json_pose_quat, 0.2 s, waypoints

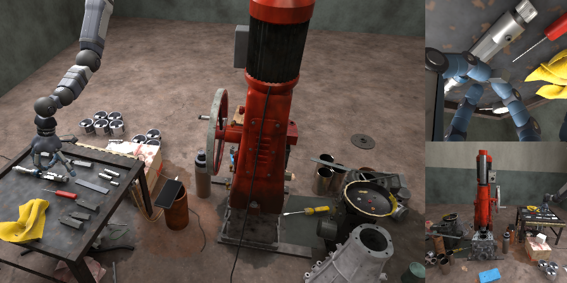R 560 -93 67, 30 -15 -94, 94 -9 32, 7, tips 0 -18 133, 115 0 129, -2 5 139, -34 0 147. Base. Camera 1245 678 907, -74 -14 -65, -18 98 0
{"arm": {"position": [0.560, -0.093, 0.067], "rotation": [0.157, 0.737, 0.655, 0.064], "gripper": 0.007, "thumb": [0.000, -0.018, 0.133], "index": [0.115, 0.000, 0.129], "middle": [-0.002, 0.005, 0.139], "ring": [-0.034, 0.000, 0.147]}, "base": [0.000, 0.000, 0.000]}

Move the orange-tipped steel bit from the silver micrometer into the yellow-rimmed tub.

{"arm": {"position": [0.559, -0.093, 0.072], "rotation": [0.158, 0.736, 0.655, 0.064], "gripper": 0.000, "thumb": [0.000, -0.017, 0.132], "middle": [0.000, -0.003, 0.134], "ring": [-0.067, 0.000, 0.151]}}
